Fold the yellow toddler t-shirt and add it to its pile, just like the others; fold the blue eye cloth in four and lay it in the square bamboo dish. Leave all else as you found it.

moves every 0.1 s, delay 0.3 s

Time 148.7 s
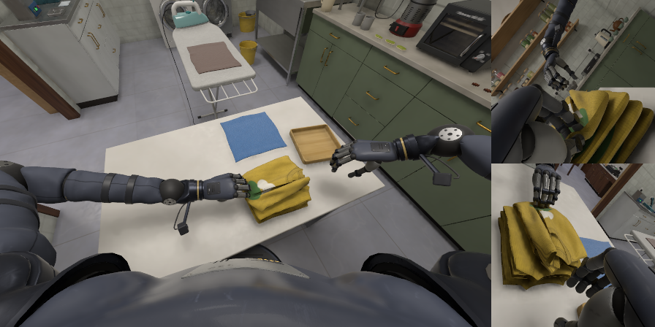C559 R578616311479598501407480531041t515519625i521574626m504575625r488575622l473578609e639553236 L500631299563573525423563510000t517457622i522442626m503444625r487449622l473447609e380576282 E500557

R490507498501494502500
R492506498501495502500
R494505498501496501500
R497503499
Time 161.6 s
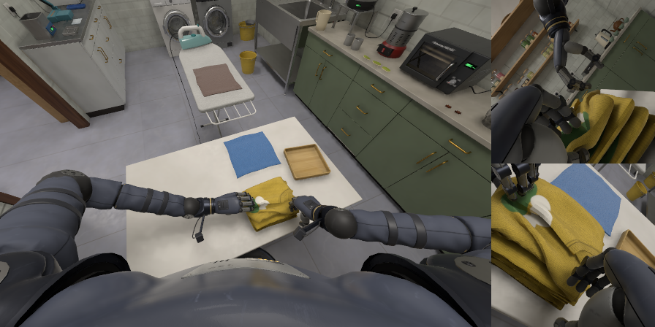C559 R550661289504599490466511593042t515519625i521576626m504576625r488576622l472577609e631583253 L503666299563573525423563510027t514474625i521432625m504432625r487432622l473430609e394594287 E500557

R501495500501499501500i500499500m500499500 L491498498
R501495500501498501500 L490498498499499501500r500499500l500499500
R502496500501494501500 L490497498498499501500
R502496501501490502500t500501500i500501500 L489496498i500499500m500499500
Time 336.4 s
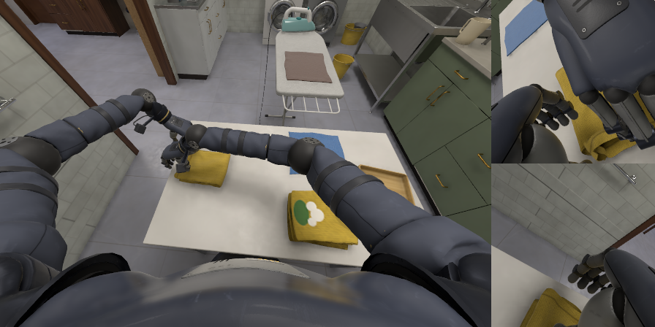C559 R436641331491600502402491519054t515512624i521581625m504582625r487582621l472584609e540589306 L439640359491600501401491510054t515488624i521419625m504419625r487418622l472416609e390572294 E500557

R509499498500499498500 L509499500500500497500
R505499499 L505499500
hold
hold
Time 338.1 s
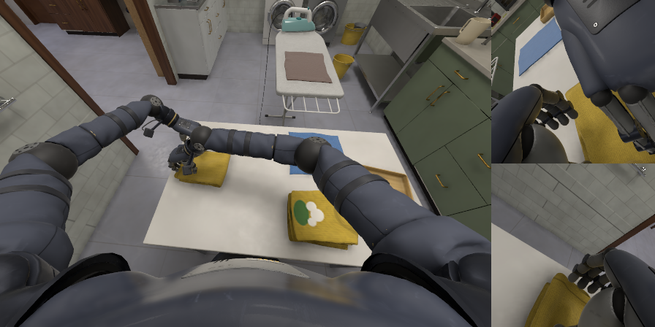C559 R442643330497600501402497518056t515511624i521582625m504582625r487582621l472585609e544589307 L449643358508600499401508514056t515489624i521418625m503418625r487417622l472415609e394579295 E500557

R500506499 L500507500500501495500
R500506500 L500508500500501495500
R500506500 L498508500500501496500
R500506500 L497509500499500496500
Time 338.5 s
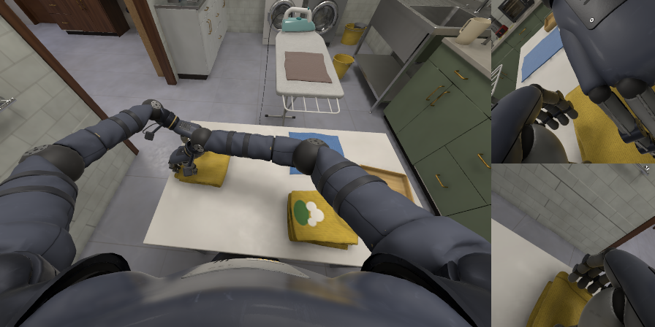C559 R441646330497600500402497518056t515511624i521582625m504582625r487582621l472585609e543590306 L451645358515599498402515516056t515489624i521418625m503418625r487417622l472415609e396581296 E500557

R500506500 L496508500500500497500
R500506500 L496507500
R500506499 L496506500
R500506499 L494505501500500502500
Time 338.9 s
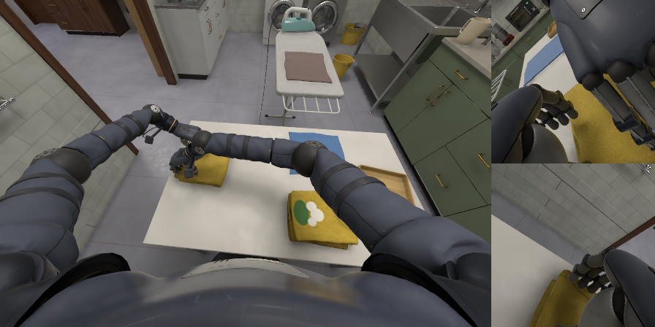C559 R441648330497600500402497518056t515511624i521582625m504582625r487582621l472585609e543591306 L450649358522598498404522517056t515489624i521418625m503418625r487417622l472415609e397584295 E500557

R500505500 L493504501500500503500
R500505500 L495504501500500503500
R500505500 L497504500500500503500
R500504500 L499503500500500504500
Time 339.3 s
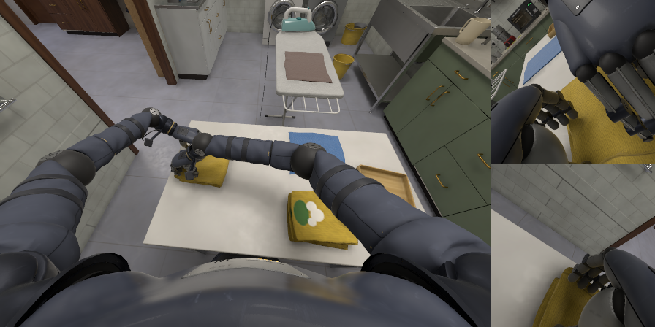C559 R441651330497600500402497518056t515511624i521582625m504582625r487582621l472585609e542592305 L448652359522597498404522517056t515489624i521418625m503418625r487417622l472415609e398585295 E500557

R500504500500499499500 L500502500501500505500
R500504499 L501502500501500505500
R500504500 L501503499500500505500
R500503500 L501502500500500505500
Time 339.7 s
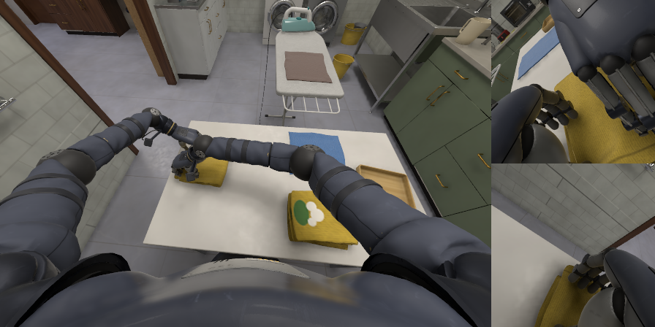C559 R441653330497600500402497518056t515511624i521582625m504582625r487582621l472585609e542593304 L446653359517598498403517517056t515488624i521418625m503418625r487417622l472415609e399585296 E500557

R501503500 L501501500501500504500
R501503500 L501501500501500503500
L500502500500500503500m501500500
R500502500 L500501500
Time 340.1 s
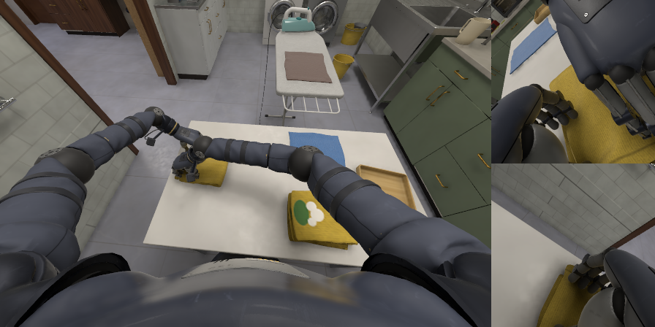C559 R441655330498600500401498517056t515511624i521582625m504582625r487582621l472585609e541594304 L446655359510600499402510517056t515488624i521418625m504418625r487417622l472415609e398584296 E500557

Rm501501500 L500500500
R500501500
hold
Ri499500500
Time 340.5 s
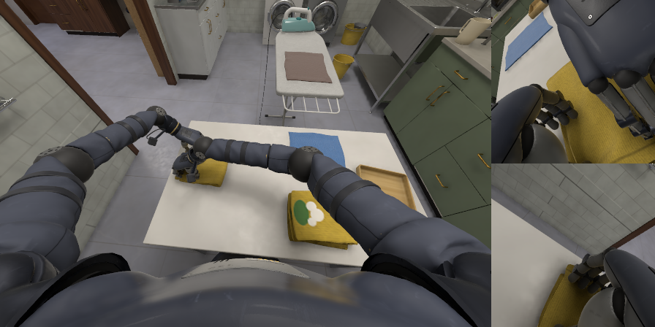C559 R441656330498600500401498517056t515511624i521582625m504582625r487582621l472585609e541594304 L446655359506600499402506517056t515488624i521418625m504418625r487417622l472415609e398583297 E500557

Lt501501501
hold
Lm499499499
hold
Rm499501501
L500501500
R500502500 L500502500500500501500
R500503500t500500501i501501501 Lt500497499i500502500m500500501r500505500l500505500
L500502500500500501500t500494499i500504500m500501501
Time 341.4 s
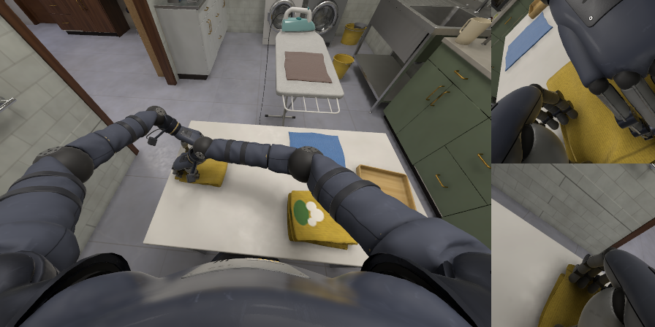C559 R441656330498600500401498517056t515511624i521582625m504583626r487582621l472585609e541594304 L446655359506600499402506517056t515489625i521418625m504417624r487417622l472415609e398583296 E500557

R501503500 L500503500500500501500m500502500r500505500l500504500
R501504501m501500500 L500503501500500501500i500504500m500503500r500504500l500503500
Rt500501499i500501499m501499499r500497500l501496500 Lr500504500l500504500
Rt500505499i500499499m500498499r500496500l501495500
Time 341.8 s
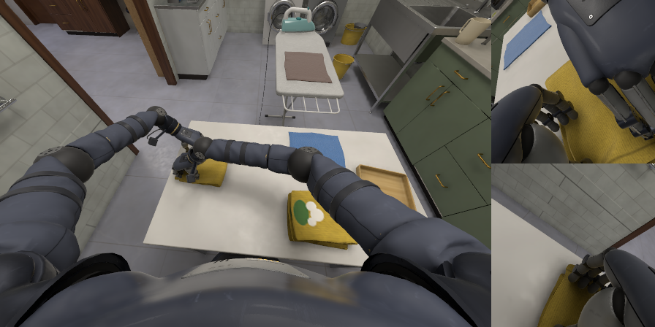C559 R441656330498600500401498517056t515511625i521583626m503583626r487582621l472585609e540594304 L446655359505600499402505517051t515485624i521420625m504418625r487421622l472420609e398583297 E500557

Rt500507499i499497499m500497499r500496500 Lm500502500r500502500
Rt500505500m500497500r500497500l500497500 Lt500501500l500501500
R500503500i500498500m500497500r500497500l500497500 Lr500501500
Rr500497500 Ll500501500
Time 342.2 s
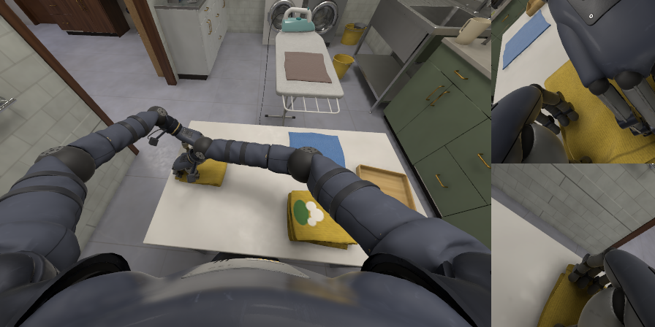C559 R441656330498600501401498517054t515513624i521582625m504581625r487579621l473580609e540594304 L446656359504600499402504517048t515484624i521421625m504420625r487426622l472424609e399584297 E500557

Rm500498500l500498500 L499502500
Rt501502500
R501503500t500501500m500500501r500502500l500502500 L500502500500500501500r500498500l500498500
Rt500503500i500499500r500499500l500499500 Lt500497500r501500500l501500500
R502503501t501507499i500497500m500499500l500499500 L501502500t500492500i500504500m500502500
Rt501514498i500493500m500496499 Lt501484498i500508499m500504500r500501500l500501500
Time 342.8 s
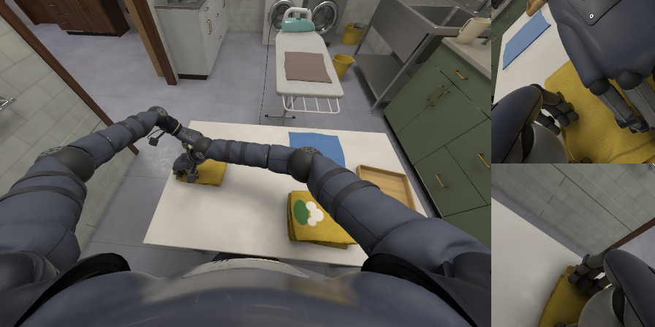C559 R441656330498600501401498517050t515514624i521580625m504578625r487575621l473577609e540594304 L446656359504600499402504517048t515484624i521422625m504421625r487427622l472425609e399584297 E500557

R502503500t502522496i500489499m500494499l500499500 Lt502476495i500513498m500507499r500502500l500501500
Rt502525494i499486498m500492498r500498500l500498500 L500502500t502477493i499514497m500508498r500503500l500503500
R501503500t502518496i499488498m500492499r500495500l500496500 L501502500t501487496i499510498m500507499r500505500l500505500
R501502500t501509498m500493500r500494500l500494500 Lt500496499i500507499m500505500r500506500l500506500
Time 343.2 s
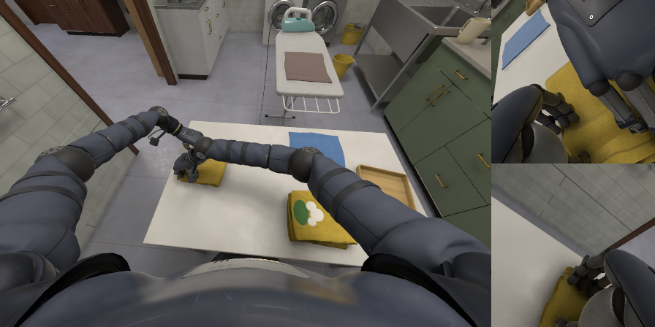C559 R442656330498600501401498517039t515523623i521576625m504577625r487574621l473576609e541594304 L447656359504600500402504518033t516474623i521427625m504424625r488427622l472425609e399584297 E500557

R502502500t500501500i500495499r500494500l500494500 L501501500t499501501i500504500l500505500
R502502500t500500501i500496500m500496500r500495500l500495500 Li500504500r500504500l500504500
R502503500t500498501i500498500r500496500l500496500 L501502500t500500501m500502500l500503500
R502503500t500501501i500497500m500497500 Lt500496499i500505499m500503500r500502500
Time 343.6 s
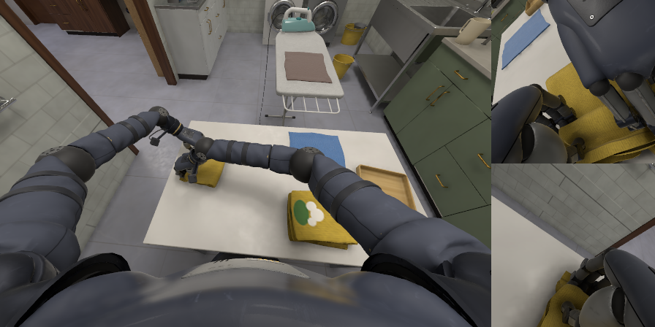C559 R442656330498600501401498517015t516538621i520567624m504569624r487569621l473571609e542595304 L447656359504600500402504518014t516462621i521434624m504431624r488433622l472431609e399584297 E500557

R503503500m500497500r500497500l500498500 L501502500t500495499r500502500l500502500
Rt501507498i500494499m500495499l500498500 L501502500t501489497i500507499m500504500
R503503500t501508497i500493498m500495499r500497500l500498500 Li500508498m500504499
Rt502513496i500490498m501494499l500498500 L501502500t501483493i500511497m500506498r500502500l500502500
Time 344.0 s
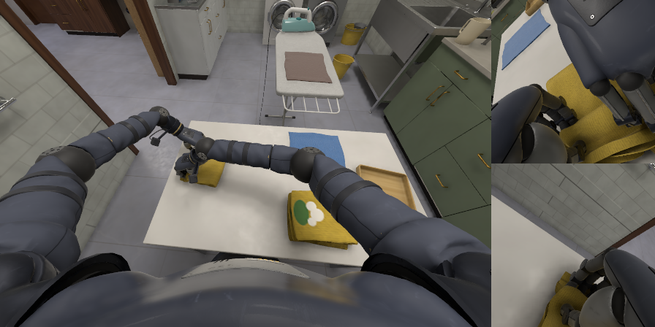C559 R442656330498600501401498517016t515536622i521566625m504567625r487565622l472566609e542595304 L448656359504600500402504518015t516464622i521436624m504433624r488436622l472434609e399584297 E500557

R502503500m501494499 Lt501484494i499511497m500506498r500502500l500502500
R502503500t502517493i500488497m500493498r501498500l500499500 L501502500t501482492i499513496
R503503500t502519492i499487496m500492498r501497500l500498500 L501502499t502482492m501506498r500501500l500501500
Rt502520492i499487496m500492498r500496500l500498500 Lt502481492i500514496r500502500l500502500e499497501
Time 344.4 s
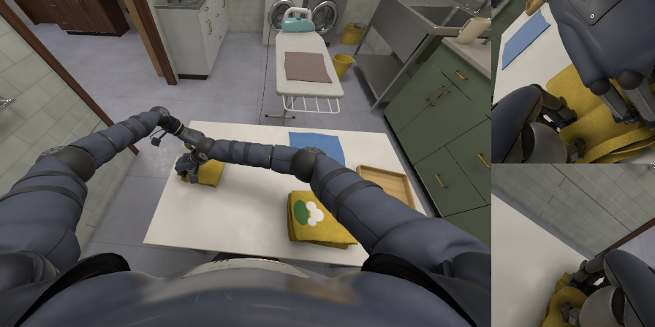C559 R443656329498600501401498517011t516539622i521563625m504565625r487563622l472564609e543595304 L448656359504600500402504517009t516461621i521437624m504436624r488438622l472436609e399584297 E500557

R503503500i499487496m500492498l500498500 L501502500
Rt503520491i500486495m500491497r500496499l500498500 L502502500t502481492m500506499
R503504500t503521491i500485495l500498500 Lt502480491i499515495m500507498r500502500l500501500
Rm501491497 L501503500l500501500
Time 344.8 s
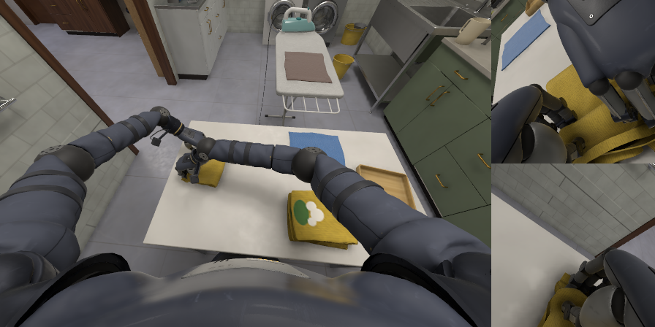C559 R443656329498600501401497517008t515540622i520562625m504563625r487561622l472562609e544595304 L449655359504600500402504517008t516460621i521438625m504437624r488440622l472438609e399583297 E500557

R503504500l500499500 L501503500t502479491i499515495m500507498l500502500
Rt503521490i499485495m501490497r500496499l500499500
Ri499484495 L501503500r500501500
Rt503522490l500499500 Lt502478490i499516494m500507497
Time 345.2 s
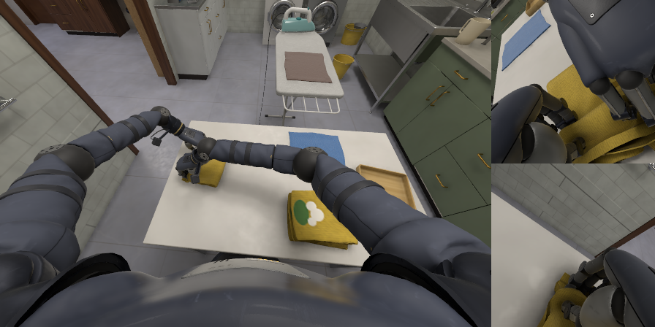C559 R444656329497600501401497516007t515540622i521562625m504563625r487560622l472560609e544595304 L449655359504600500402504517007t517461622i521439625m504438624r488442622l472440609e399583298 E500557

hold
Ri500484494m500490496l500499500 Ll500501500
Rt503523489r501496500l500499500
hold
hold
hold
hold
Lr500501500
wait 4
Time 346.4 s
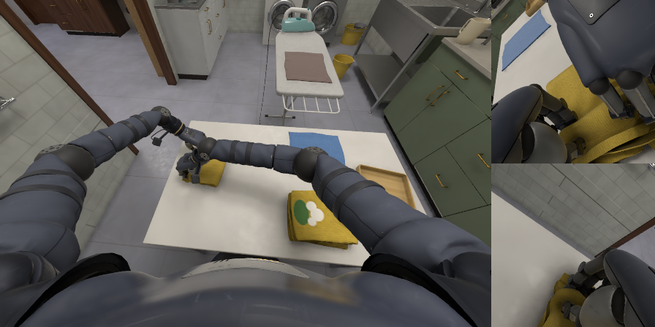C559 R444656329497600501401497517007t515540622i522561625m504562625r487558623l472558609e544595304 L450655359504600500402504518007t517460622i521438625m503439625r488444622l472442609e399583298 E500557

hold
hold
Lm501507497
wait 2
R502501500 L500500500
R502498500 L501497500
R501495500499501499500 L501494500
R501492500e500492504 L501491500
R501489499500500499500l501499500 L501489500
R502487500500500498500i498484494 L502488500
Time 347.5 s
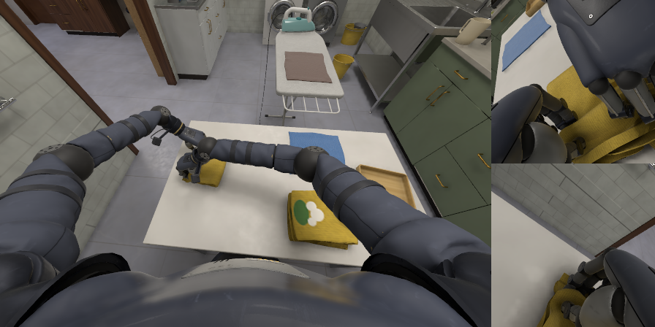C559 R445655329498600501401498517006t515540623i522561625m504561625r487558623l472558609e545594304 L450655358504600499402504518007t517460622i521438625m504439625r488444622l472442609e399582297 E500557

R502486500500500498500 L502487500500499499500
R502486500500500497500 L502486500
R503486500500500497500 L502486500500499498500
R503486499499500497500 L504486499500500497500
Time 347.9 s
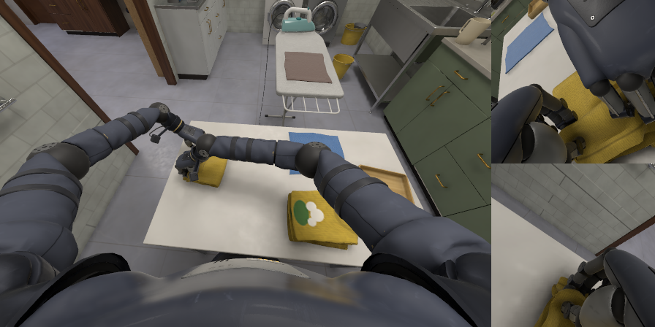C559 R445651329500600500401500517006t515540623i521561625m504561625r487557623l473557609e545592306 L450651358504600499402504517006t517460622i521438625m504439625r488444622l472442609e397581297 E500557

R504487499499500496500 L504487499
R505487499500500496500 L504488500499499498500
R505489499500500497500t503524489m501491497 L504489500499499498500
R504490500499500497500 L504490499500500498500
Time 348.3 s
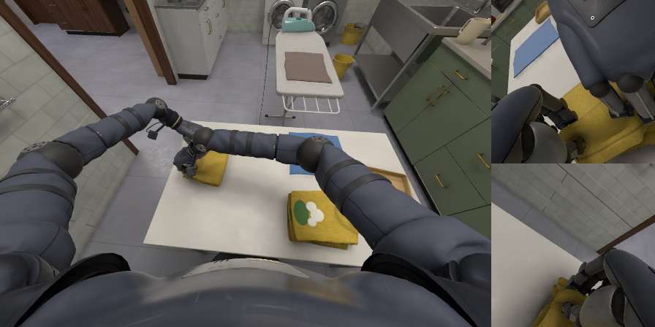C559 R447645329504600500402504517006t515540623i520561625m504561625r488557623l473557609e546588308 L451645358507600500402507516006t517460622i521438625m504439625r488444622l472442609e395579296 E500557

R504492500 L504491499500500498500
R503494499500500498500m500491496r500497499 L503494500
L502497500
hold
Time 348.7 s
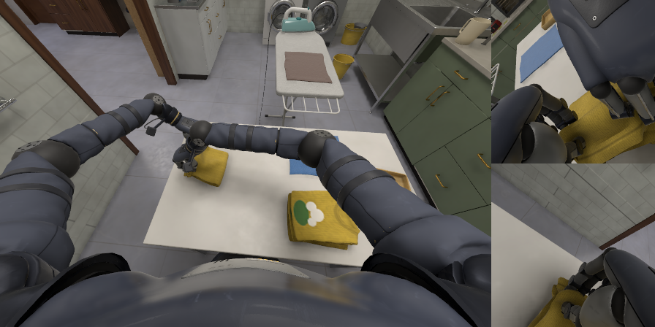C559 R449640329509600499402509517006t515539623i520560625m504560625r488557623l473557609e546584309 L453640358509600499402509516006t517460622i521438625m504439625r488444622l472442609e394578296 E500557

R500500500
hold
hold
R503496500 L503496500
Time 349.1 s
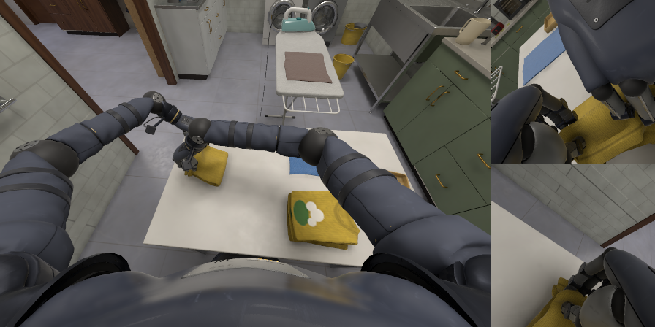C559 R449639328511599499402511517006t515539623i520560625m503560625r487556623l473557609e546583310 L454638358510599499402510516006t517460622i521438625m504439625r488444622l472442609e394577296 E500557

R506491499 L506492499500499500500
R509488499 L509488499
R511487498500499501500 L510486498e498491502
R512485498 L512484498500499500500
R512483498 L512483498
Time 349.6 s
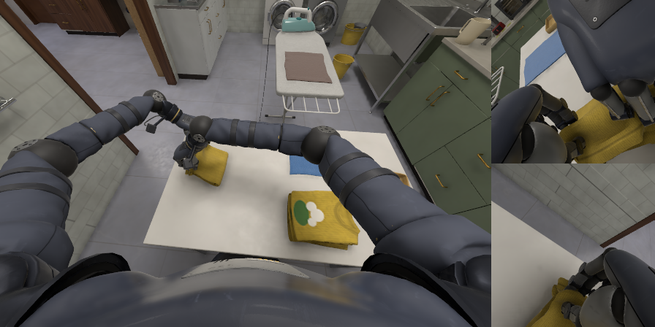C559 R451636328511599499402511517006t515539623i520560625m503560625r487556623l473557609e547583310 L456636357510599499402510515006t517460622i521438625m504439625r488444622l472442609e394577296 E500557

R512482498500499500500 L513482497
R513482497e514489504 L513481497500499500500
R513482497499499500500e513488504 L512480497
R512481496 L510481497500499499500
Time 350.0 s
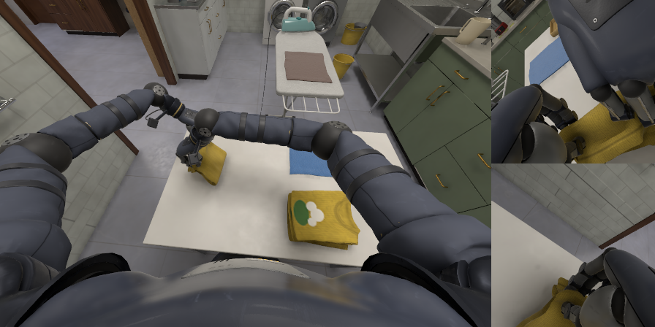C559 R456629327510600499402510516006t515539623i520560625m503560625r487556623l473557609e553580312 L461629357510599499402510514006t517460622i521438625m504439625r488444622l472442609e393573297 E500557

R511482496500498501500 L507482497500498500500
R509483496500498501500 L504483497500497501500
R507483494500497501500 L502483495500497501500
R506483491500497501500 L501483492500497501500
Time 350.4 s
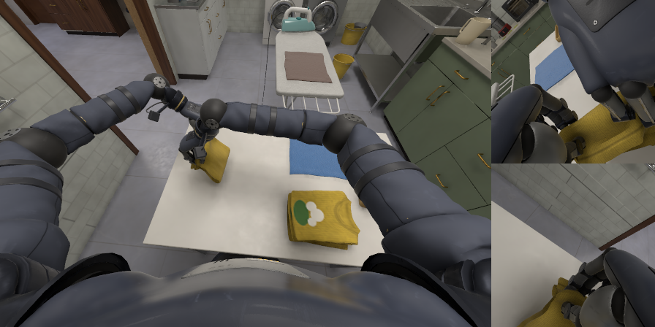C559 R461621326509600499401509514006t515539623i520560625m503560625r487556623l473557609e559576313 L465621355510599499401511512006t517460622i521438625m504439625r488444622l472442609e393570298 E500557

R506484487500497501500 L500484488500496502500
R504485483499497502500 L499485484500496502500
R503485480499496502500 L497485481500496502500e486487489
R501486478500496501500 L496486478499496502500
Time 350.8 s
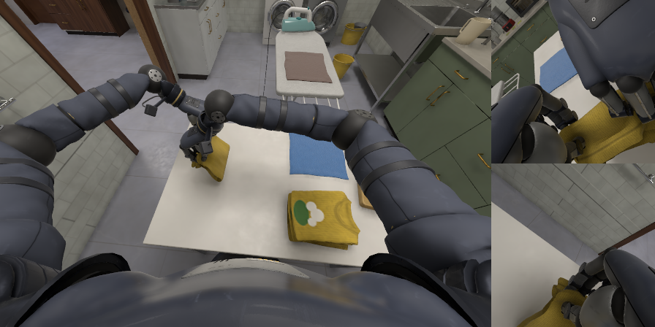C559 R464614323507600500401507510006t515539623i520560625m503560625r487556623l473557609e563573313 L466614353508600500401508508006t517460622i521438625m504439625r488444622l472442609e391567296 E500557

R500487476500497501500 L496487476499496502500
R498488474500497502500 L495488475500497502500i499517494
R498489474500497502500 L494489475500497502500t502478490
R497490473499497501500 L494490474500497501500m500508497
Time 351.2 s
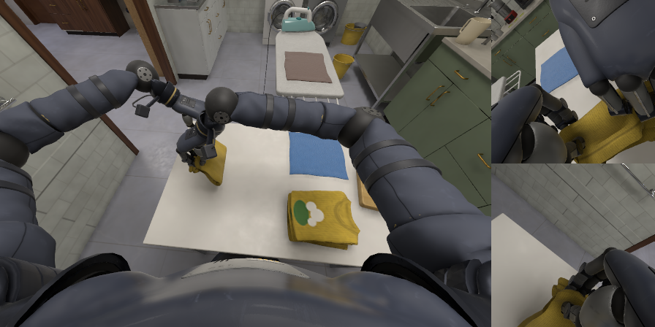C559 R465608314505600500400505505006t515539623i520560625m503560625r487556623l473557609e565572314 L465608344505600500400505502006t516460622i521438625m504439625r488444622l472442609e385562292 E500557

R496492474499497501500i500484494 L494492475500497501500
R495493476500497501500 L494493476500497501500
R496494478500498501500 L494494478499498502500
R496494479500498501500m501491496e492496501 L495495479499498502500r500501500
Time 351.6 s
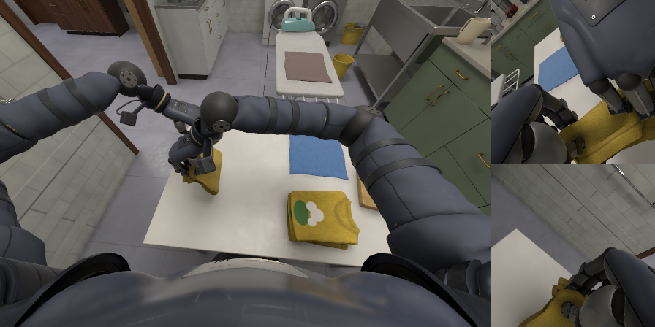C559 R464604303502600500400502500006t515539623i520560625m503560625r487556623l473557609e565571314 L462603333503600500400503497006t516460622i521438625m504439625r488444622l472442609e378559284 E500557

R496496482e492496501 L496496482
R497497486500499501500e495497501 L497497486500499500500
R498499492 L498499492500499500500
Ll500501500
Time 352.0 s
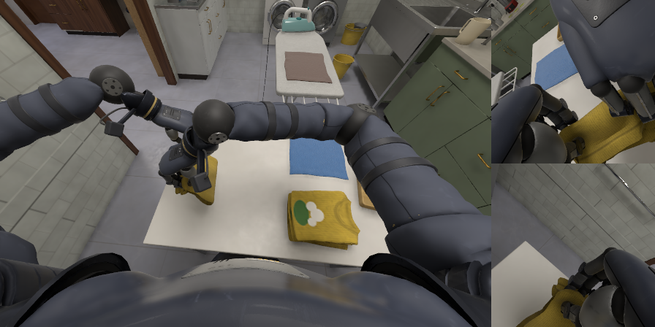C559 R462601294501600500400501497006t516539623i521560625m503560625r487556623l473557609e562570314 L459601324501600500400501493006t516460622i521438625m504439625r488444622l472442609e373558277 E500557

hold
hold
hold
hold
